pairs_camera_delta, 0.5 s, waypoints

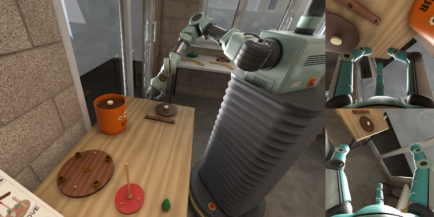R 492 -358 1061, -86 44 25, -23 -78 59, 142, tips 0 -82 147, 71 41 147, -71 41 147. L -71 -80 955, -46 58 67, -62 34 -71, 43, tips 0 30 146, 26 -15 146, -26 -15 146. Base. Camera 1366, 7 -82 -56

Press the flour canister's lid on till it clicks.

R: position x=+0 y=-1 z=+1 | L: position x=+100 y=+42 z=+110 rotation rx=-13.5 ry=+12.2 rz=-20.0 grip=+1 thumb thumb_x=+0 thumb_y=+0 thumb_z=+0 index index_x=+0 index_y=+0 index_z=+0 middle middle_x=+0 middle_y=-1 middle_z=+0 | base forward=+0 left=+0 turn_left=+0.0
